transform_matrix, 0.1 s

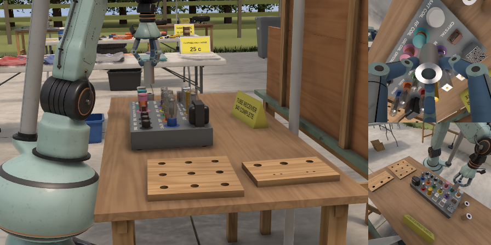R 360 267 234, 0 0 -100, 96 -27 0, 34, tips 0 -26 145, 21 12 145, -21 12 145. Base. Camera -421 -1279 459, 50 83 -26, 85 -52 -2
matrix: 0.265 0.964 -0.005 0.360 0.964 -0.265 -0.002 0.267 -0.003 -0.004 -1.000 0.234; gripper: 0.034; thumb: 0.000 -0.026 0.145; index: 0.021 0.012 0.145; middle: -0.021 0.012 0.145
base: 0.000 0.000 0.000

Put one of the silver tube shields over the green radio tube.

matrix: 0.265 0.964 -0.007 0.356 0.964 -0.265 -0.009 0.215 -0.010 -0.004 -1.000 0.240; gripper: 0.019; thumb: 0.000 -0.016 0.141; index: 0.007 0.005 0.139; middle: -0.008 0.005 0.139
